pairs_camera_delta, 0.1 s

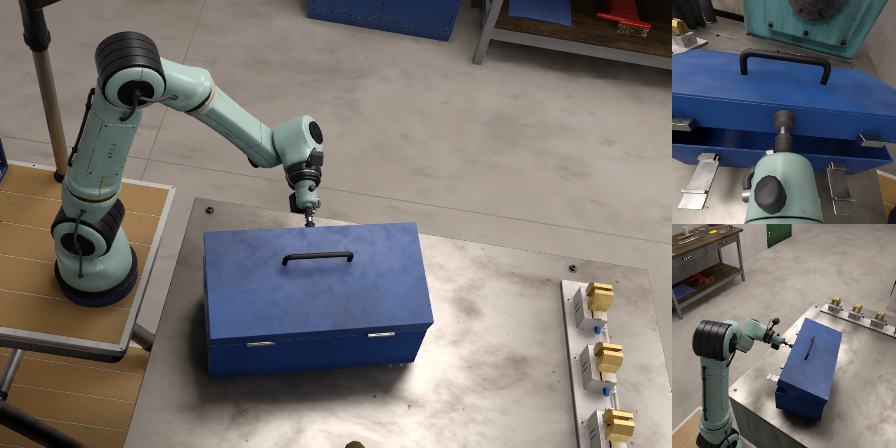R -48 13 1454, 13 91 -39, -86 -10 -51, 0. Camera 1326, 13 -63 -77

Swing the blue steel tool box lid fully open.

position x=+4 y=-7 z=-22 rotation rx=+6.1 ry=-0.3 rz=+1.3
